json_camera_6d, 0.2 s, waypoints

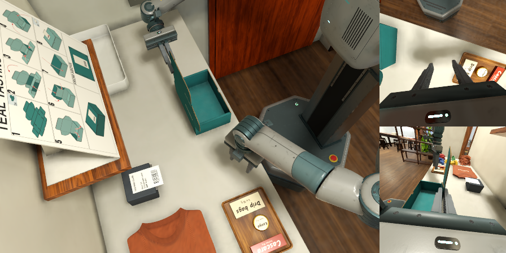R -63 -225 1126, 39 91 -12, -92 37 -12, 6. L 182 129 1020, 7 45 89, 72 59 -36, 61. Base. Camera 1887, -7 -45 -89
{"right": {"position": [-0.063, -0.225, 1.126], "rotation": [0.069, -0.157, -0.985, -0.919, 0.373, -0.124], "gripper": 0.006}, "left": {"position": [0.182, 0.129, 1.020], "rotation": [0.685, -0.672, 0.280, 0.724, 0.590, -0.357], "gripper": 0.061}, "base": [0.000, 0.000, 0.000]}

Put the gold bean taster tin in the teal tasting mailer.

{"right": {"position": [-0.062, -0.224, 1.129], "rotation": [0.068, -0.148, -0.987, -0.920, 0.374, -0.120], "gripper": 0.000}, "left": {"position": [0.218, 0.228, 0.981], "rotation": [0.444, -0.814, 0.374, 0.892, 0.365, -0.265], "gripper": 0.065}, "base": [0.000, 0.000, 0.000]}
